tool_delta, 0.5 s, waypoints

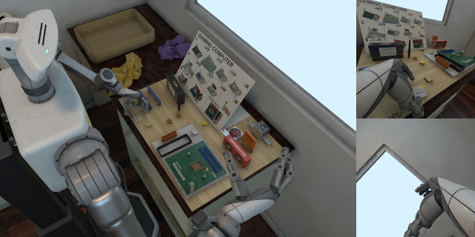R 170 544 315, 11 -6 99, 97 -20 -12, 104, tips 9 -10 133, 25 112 135, 7 113 135, -11 113 131. L -196 1098 866, 20 77 -61, -95 0 -31, 31, tips 14 -18 122, 16 -83 124, 7 -47 80, -11 -43 71. Base. Camera 1133, 0 79 61, 100 0 0

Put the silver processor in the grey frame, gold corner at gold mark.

R500500500 L505500521498500502501t500500500m500500500r500500500 B500500500
